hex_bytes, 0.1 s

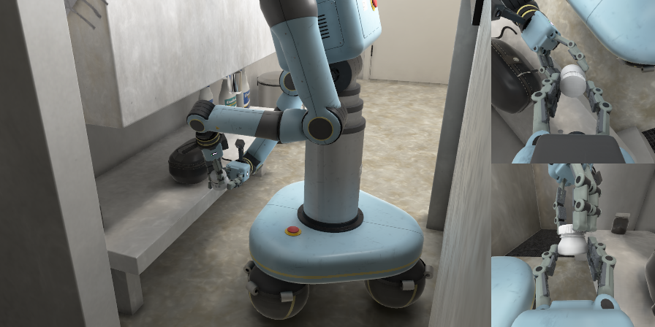R -91 607 1241, -41 -10 -90, -90 -7 42, 51. L -96 572 1226, 11 92 39, 34 33 -88, 45. Camera 657, -1 40 92, 100 3 0

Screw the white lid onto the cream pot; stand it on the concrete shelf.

8008008008008008009E17FF7FF7F8800808852B0B
